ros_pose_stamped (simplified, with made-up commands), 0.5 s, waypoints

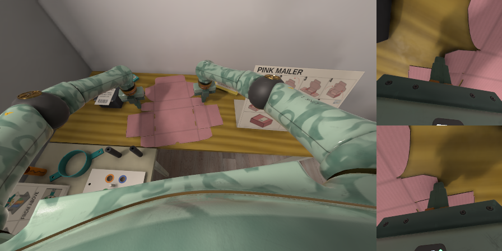R 586 -165 795, 1 -6 -100, -1 -100 6, 0. L 585 205 807, 0 0 -100, 1 -100 0, 0. Base. Head -8 62. Camera 120 -8 1379, 47 -7 -88, -14 -99 0
right_pose: {position: {x: 0.5860, y: -0.1654, z: 0.7949}, orientation: {x: 1.000, y: -0.004, z: 0.003, w: 0.030}}
right_gripper: {position: 0.0000}
left_pose: {position: {x: 0.5846, y: 0.2054, z: 0.8066}, orientation: {x: 1.000, y: 0.003, z: 0.002, w: 0.001}}
left_gripper: {position: 0.0000}
base: {forward: 0.0000, left: 0.0000, turn_left: 0.000}
head: {pan: -0.141, tilt: 1.081}

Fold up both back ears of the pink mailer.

right_pose: {position: {x: 0.5857, y: -0.1633, z: 0.7894}, orientation: {x: 1.000, y: -0.005, z: 0.004, w: 0.026}}
left_pose: {position: {x: 0.5848, y: 0.1583, z: 0.8443}, orientation: {x: 0.989, y: -0.001, z: 0.000, w: 0.147}}
base: {forward: 0.0000, left: -0.0003, turn_left: -0.002}
